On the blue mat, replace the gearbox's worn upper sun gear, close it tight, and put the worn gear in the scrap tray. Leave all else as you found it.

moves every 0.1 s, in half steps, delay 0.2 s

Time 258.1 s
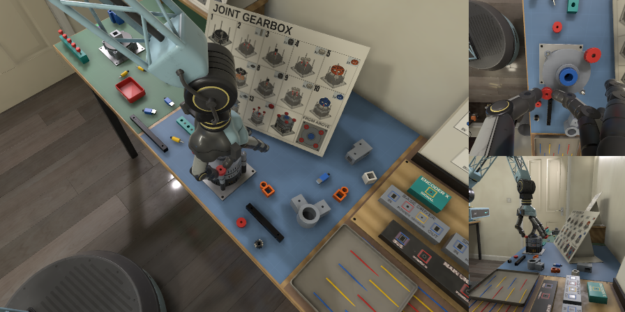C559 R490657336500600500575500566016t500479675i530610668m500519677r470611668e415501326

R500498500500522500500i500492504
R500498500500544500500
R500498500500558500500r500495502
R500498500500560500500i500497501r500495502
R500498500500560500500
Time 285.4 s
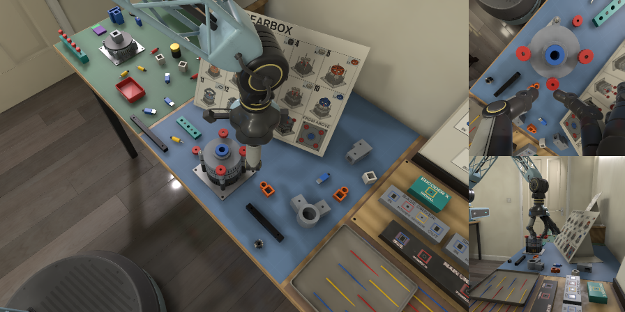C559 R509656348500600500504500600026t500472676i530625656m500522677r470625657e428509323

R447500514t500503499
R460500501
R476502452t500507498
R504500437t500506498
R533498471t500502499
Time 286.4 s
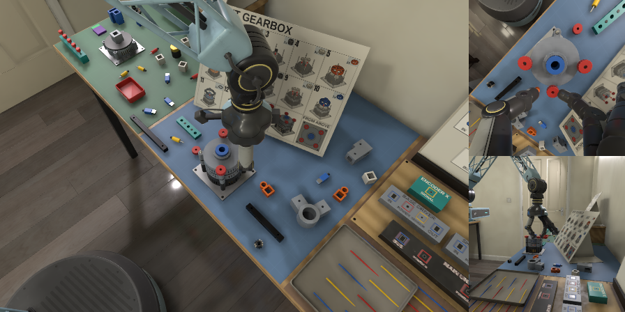C559 R506656345500600500503500600036t500473675i530625656m500532679r470625657e427506321

R468500529m500499500
R452498501
R445500515m500501500
R460502501t500504499m500501500
R477502455t500507498
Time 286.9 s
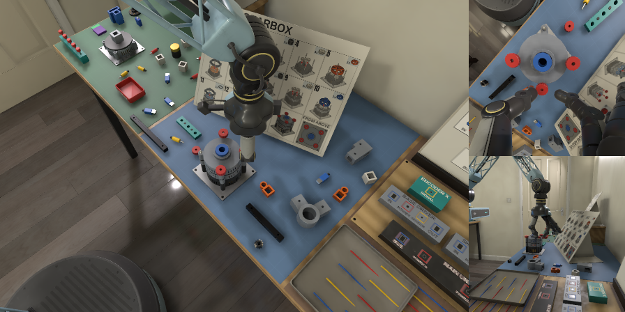C559 R504656351500600500504500600032t500469677i530625656m500525678r470625657e425507325

R504500437
R533498471t500501499
R546502498
R553502486t500499500
R538500500m500495499
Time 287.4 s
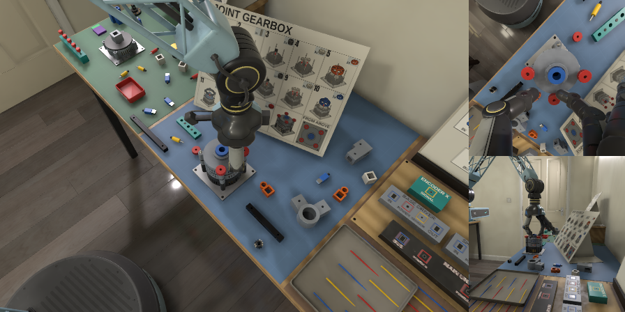C559 R500656345500600501503499600033t500473675i530625656m500529678r470625657e424504321

R521498549m500493499e503524533
R494500565m500494499
R468502529m500499500
R453500499
R447500514m500501500
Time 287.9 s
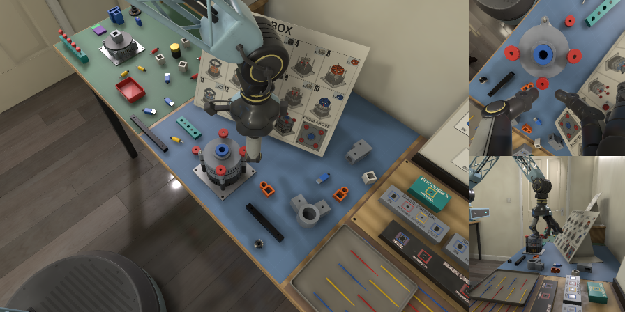C559 R508657353500600500504500600029t500472675i530625656m500525678r470625657e427509325

R458500502t500503500
R475502454t500506499
R504500437t500506499
R533498471t500502500
R546502498
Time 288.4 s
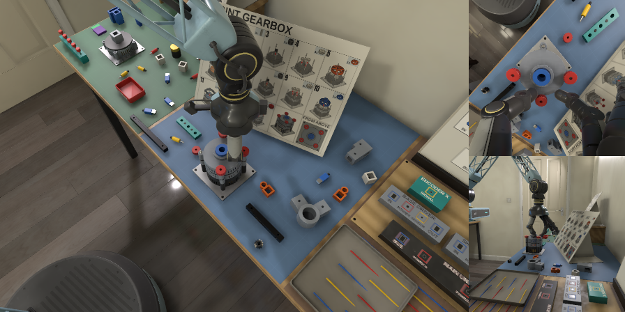C559 R498657349500600500503500600031t500471676i530625656m500525678r470625657e422504323

R553502486t500499500
R540500500m500495499
R522500547m500493499
R494500565m500495499
R468500529m500499500
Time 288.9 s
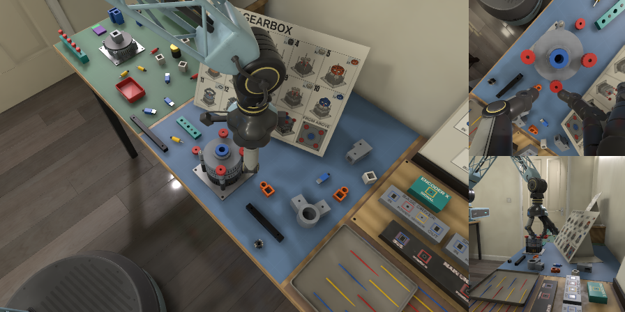C559 R508657345500600500504500600033t500472676i530625656m500529679r470625657e428507321

R452498501m500501500e471480508
R447500514
R460500501t500504499
R476502452t500507499
R504500437
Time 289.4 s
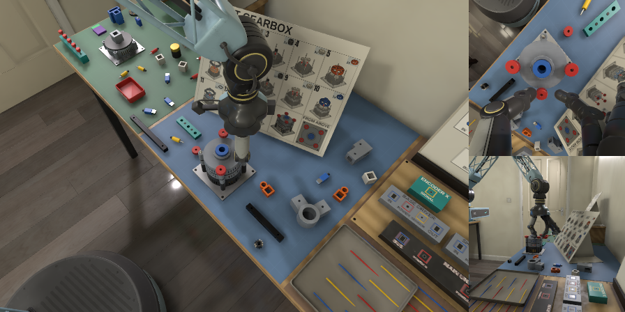C559 R501656352500600500504500600035t500467677i530625656m500525678r470625657e424506325

R533498471t500502500
R546502498t500499500
R553502486t500499500
R538500474m500495499
R519500481m500492499
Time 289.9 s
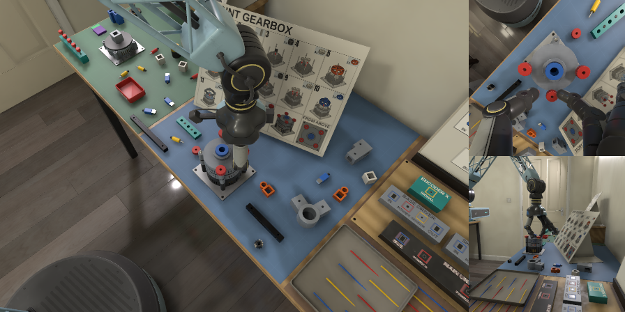C559 R503657346500600500503500600033t500473676i530625656m500530679r470625657e426505321

R502500497m500491498
Rm500492498
Rm500493498
R501500524m500493498
R504500564
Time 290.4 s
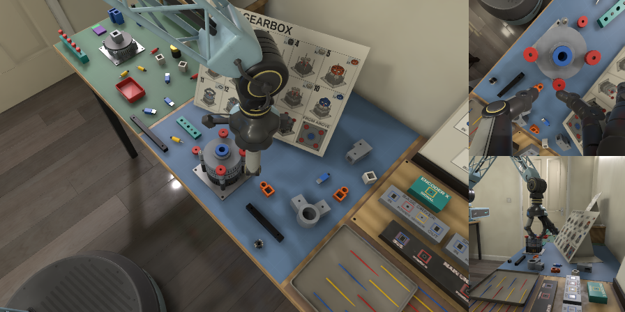C559 R508657343500600500504500600032t500472676i530625656m500528679r470625657e429507320

R492500566
R469500527m500503501
R454498502m500504501e470482507
R447500514m500504501
R458502500t500504499
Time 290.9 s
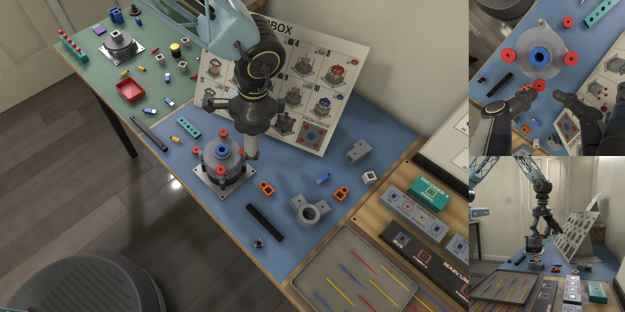C559 R508657352500600500504500600027t500471676i530625656m500521677r470625657e427508324

R476502452t500507499
R504500437
R531498473t500501500
R545500500
R553502486
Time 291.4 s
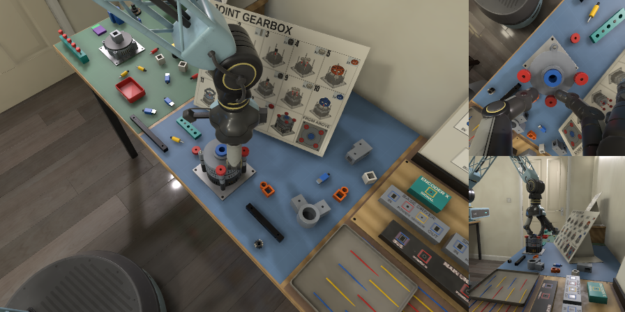C559 R499657347500600500504500600030t500472676i530625656m500525678r470625657e423504322

R543500499m500496499
R525500547m500493499
R496500563
R466500528m500499500
R452498501
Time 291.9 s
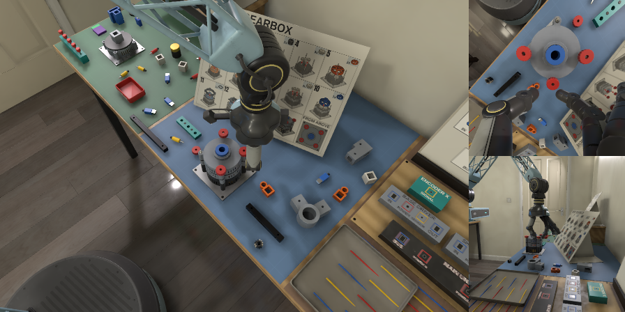C559 R509657346500600500504500600032t500473676i530625656m500527678r470625657e429509323

R445500513m500501500
R457502501
R474504455t500506499e490480482
R503502438t500505499
R533498471t500502499
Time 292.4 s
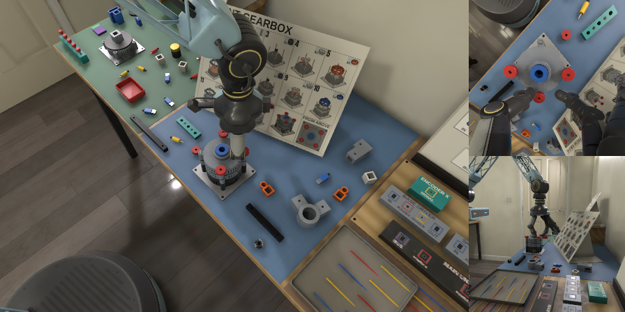C559 R499657353500600500503500600034t500468677i530625656m500526678r470625657e423505324

R546500498
R553500486
R540500500t500499500m500495499
R523500545
R494500565
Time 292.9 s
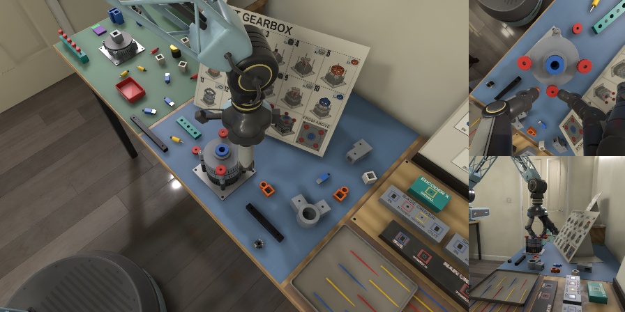C559 R506657345500600500503500600035t500473675i530625656m500532679r470625657e427506321

R468500529m500499500
R452498501
R447502514t500502500m500501500
R457504513t500503500
R474504486t500506499
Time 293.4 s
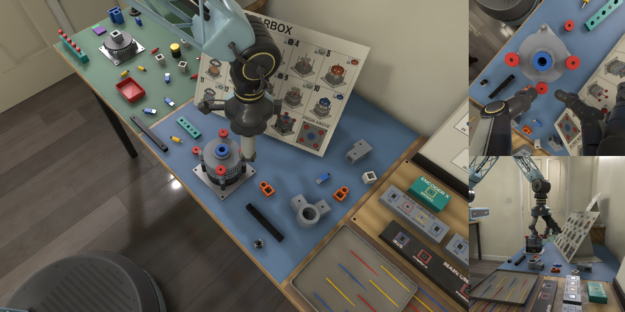C559 R506656351500600500504500600031t500470676i530625656m500525678r470625657e426507324

R504500467500494500500t500507499
R532498475500486500500t500503499e519508488
R535500494500462500500t500501500e526512485
R516502501499432502500t500499500e526504474
R503500499502412501500e523496463
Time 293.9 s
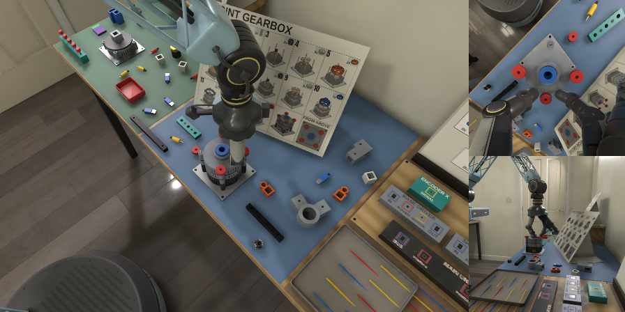C559 R501657349501600500499500600030t500473676i530625656m500526678r470625657e424505323

R498498499502406501500
R500500500500428500500
R500500500500466500500
hold
hold
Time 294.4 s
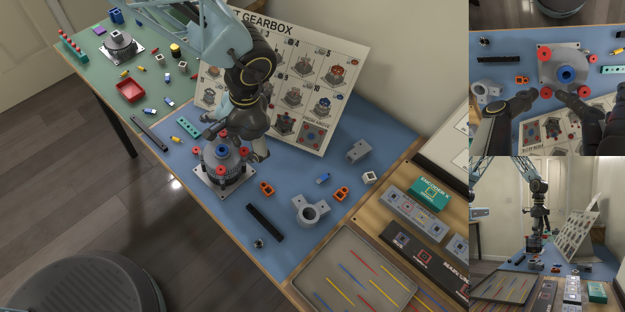C559 R503657349500600500439500579030t500472676i530625656m500526678r470625657e430505315

hold
Rt500504500m500496500
Rt500507500m500493500
Rt500510500m500490500
Rt500503499i500499501m500496499r500499501
Rt500508497i500494505m500488495r500496504
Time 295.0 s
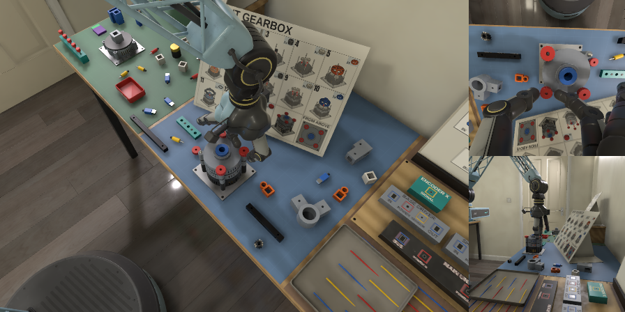C559 R504657349500600500433500574024t500475676i530625656m500523678r470625657e430505314

Rt500514493i500493506m500478489r500493506
Rt500518492i500492506m500473487r500492507
Ri500492506r500491507
Rt500519493i500492506m500473488r500493505
Ri500492505r500494504
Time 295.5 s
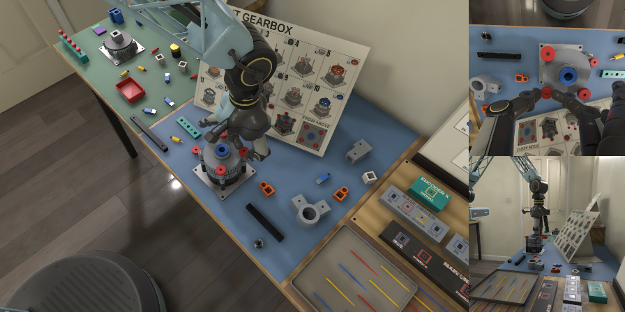C559 R504657349500600500433500574016t500479675i530620661m500518677r470619662e430505314

Ri500492505r500495504
Ri500492505r500494504
Ri500492505
R500498500500514500500i500492505
R500498500500536500500i500492504
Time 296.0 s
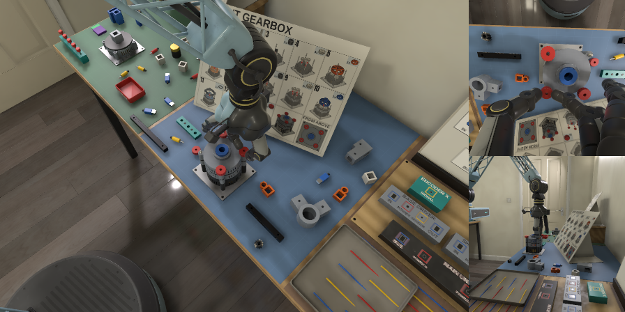C559 R504657349500600500433500574015t500479675i530606670m500518677r470608670e430505314

R499498502500554500500
R499498502500560500500
R500498500500560500500i500498501
R500500500500560500500
R500500500500562500500
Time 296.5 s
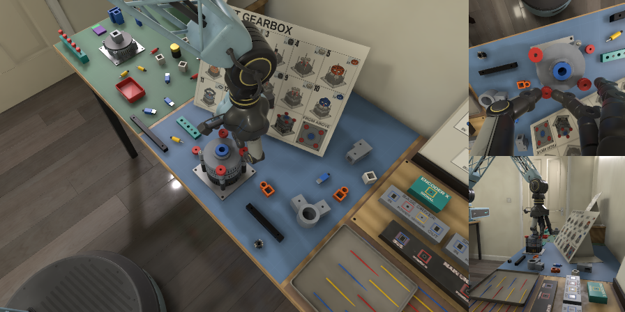C559 R504657349500600500456500590015t500479675i530596675m500518677r470605672e428506318

R500498500500562500500
R500498500500562500500
R500500500500560500500e481506533
R500500500500550500500
R500500500498536499500
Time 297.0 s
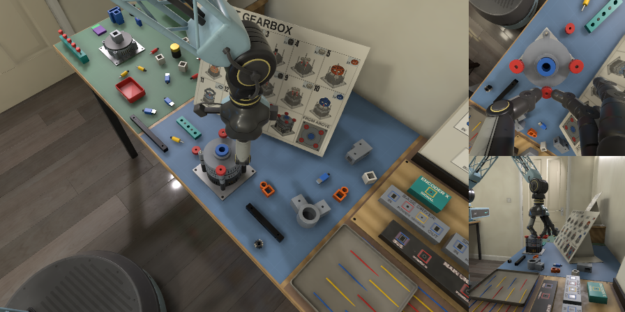C559 R504657349500600500514500599016t500479675i530595676m500518677r470605672e425507324

R500500500500496500500
hold
hold
hold
hold
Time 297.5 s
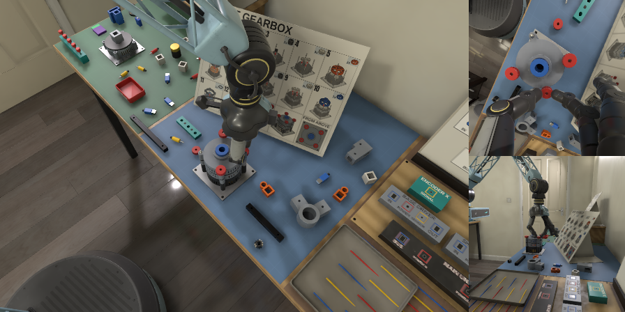C559 R504657349500600500530500595015t500479675i530595676m500518677r470605672e424507327

Rt500516494m500476490
Rt500507498m500490497
Rt500499500m500499500
Rm500500499
R500500500500502500500m500500499
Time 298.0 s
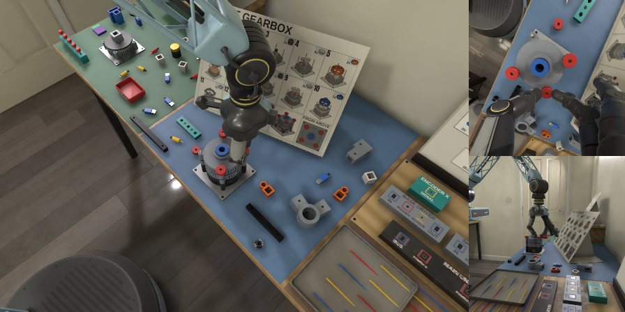C559 R504657349500600500530500595017t500479676i530595676m500519678r470605672e424507327

Rt500500499m500500499
Rt500498500m500502500
Rt500494500i500507497m500506500r500505497
Rt500492500i500517491m500508500r500511493
Rt500494500i500517490m500505500
Rt500498500i500516490
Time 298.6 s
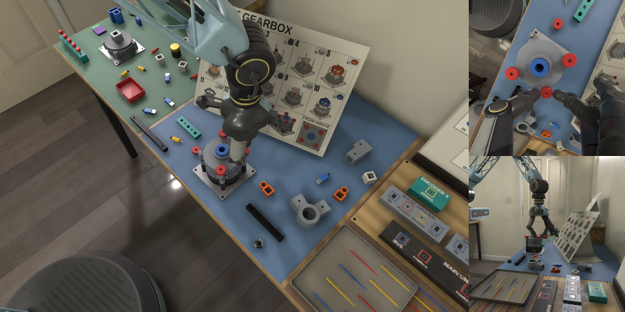C559 R504657349500600500531500595022t500476676i530595676m500521678r470605672e424507327

Ri500513490r500505496
Ri500511491r500505496
Rr500505496
Rr500505496
R500484500i500502498r500505496
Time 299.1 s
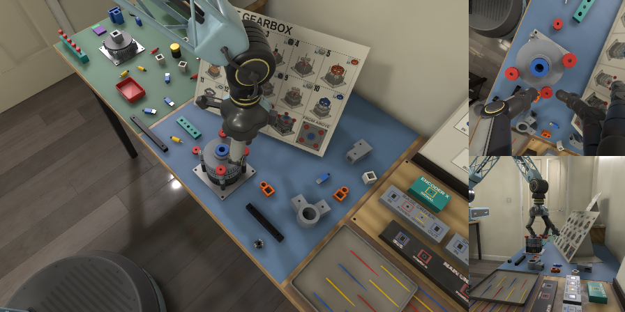C559 R504657349500600500531500595034t500470676i530620661m500527678r470614666e424507327

R496462502500502500500r500505496
R469450516500512500500r500505496
R432454533500524500500r500505495
R401472551500534500500r500504496
R387494559500542500500r500504496
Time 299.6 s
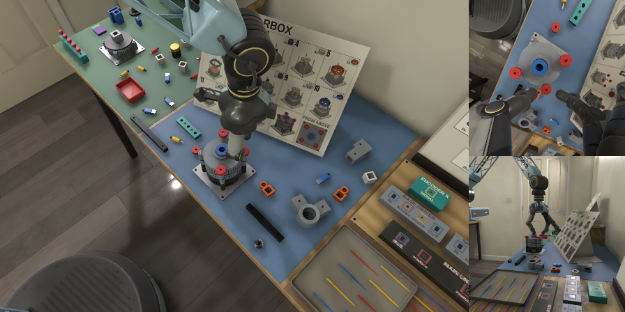C559 R502650350500600500534500594033t500471676i530624657m500527678r470621661e420504326

R395530554498540499500r500503497e435494547
R412560546497532501500e459514554
R439580530499522502500e491532551
R465584518502512501500r500503497
R481578507502506501500r500503497
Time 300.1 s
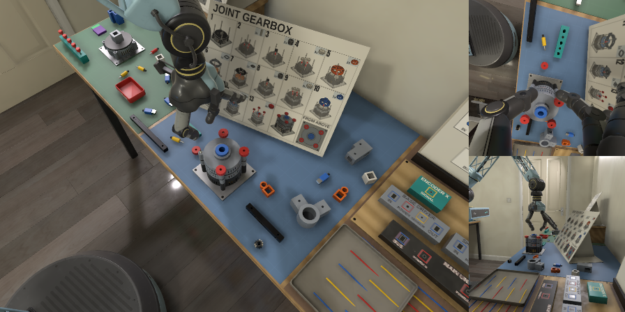C559 R476653363500600500562500578033t500471676i530625657m500527678r470620662e403499335

R491566504r500503497
R496550502r500507494
R499536502
R500520500r500508493
Rr500503497
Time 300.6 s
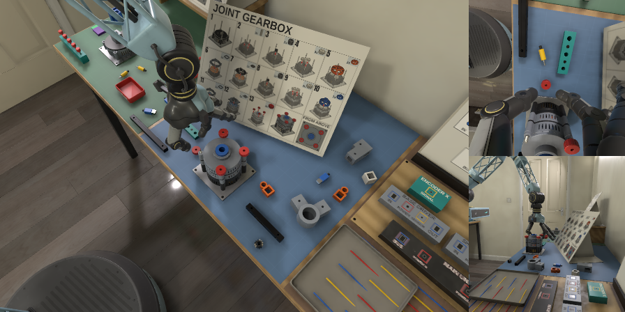C559 R471672366499600500567500574033t500471676i530625657m500527678r470618663e408508343

hold
hold
R502500501500502500500
hold
hold
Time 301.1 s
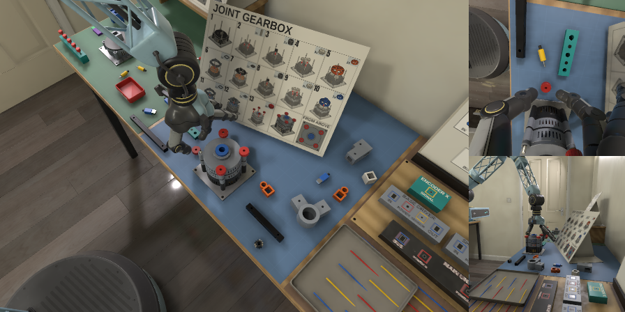C559 R470674366500600500567500574033t500471676i530625657m500527678r470625657e409510343

hold
R498516499
R497534498500498500500
R497540498
R499530497
R498516499
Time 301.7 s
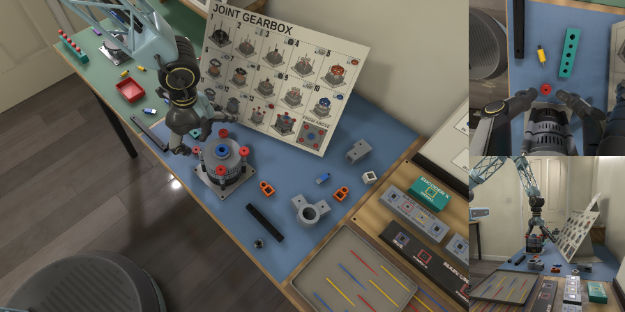C559 R470676366500600500568500573033t500471676i530625657m500527678r470625657e411512344

R500506500
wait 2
Rt500501500
Rt500505500m500496500
Rt500508500m500492500
Rt500503500m500494500
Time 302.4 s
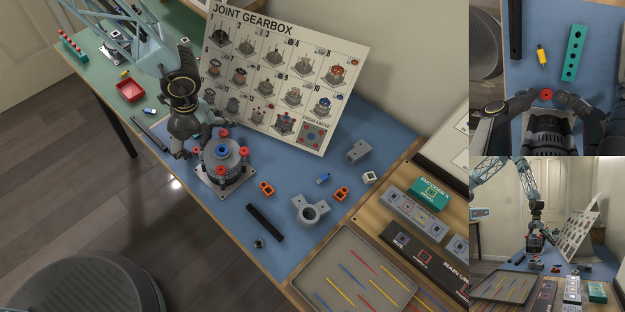C559 R470682366499600500567500574033t500471676i530625657m500527678r470625657e413514345

Rt500503499i500499502m500496499r500498502
Rt500507498i500495504m500492497r500493506
Rt500511497i500493506m500487496r500493506
Ri500492506m500488496r500492506
Ri500492506r500492506
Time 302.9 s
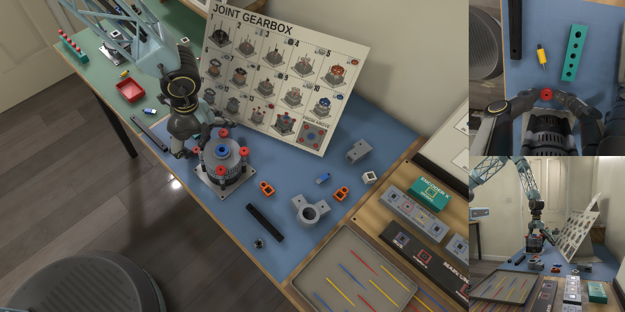C559 R470682366499600500567500574020t500476675i530623658m500520677r470623659e413514345

Ri500492506m500487496r500492506
Ri500492505r500492505
Ri500492505r500492505
Ri500492505r500492505
R500498500i500492505r500492505
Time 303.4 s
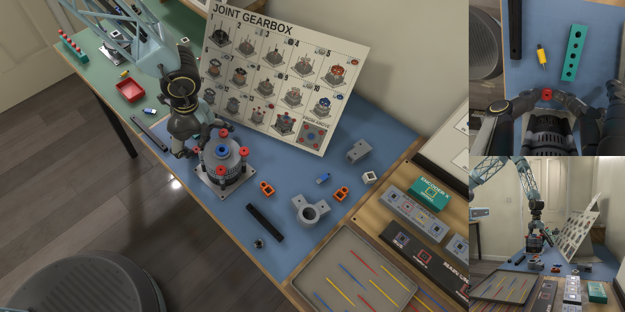C559 R470682366500600500567500574017t500479675i530611667m500519677r470610668e413514345

R500490500i500492504r500492504
R500480500i500491504
R500474500
R500476500i500496502r500496501
R500486500
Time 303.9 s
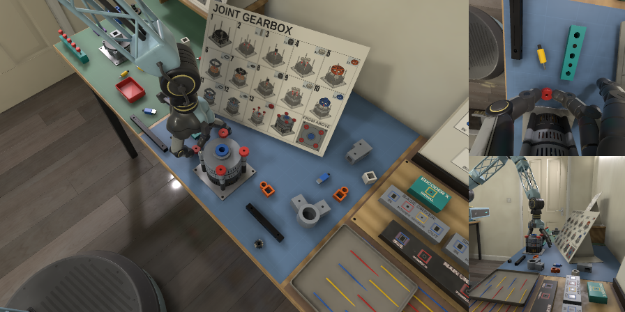C559 R470680366499600500567500574017t500478675i530598674m500519677r470598675e412513345

hold
hold
R501480498
R501454498498498499500e470474491
R503420495500494500500e457454478
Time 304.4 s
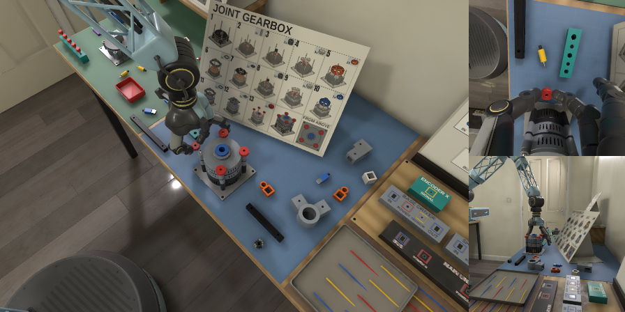C559 R470677366500600500567500574017t500478675i530595676m500519677r470594676e411511344

R505402489500484500500
R513400472500466500500
R517414459500448500500
R521448452499440502500
R520482453497440501500
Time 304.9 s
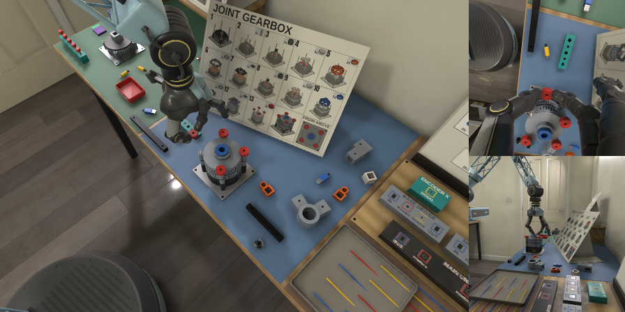C559 R471657363500600501557499582017t500478675i530594676m500519677r470594676e403499335

R518504460497448501500
R514510466500458500500
R510514476500472500500
R507518485500482500500
hold
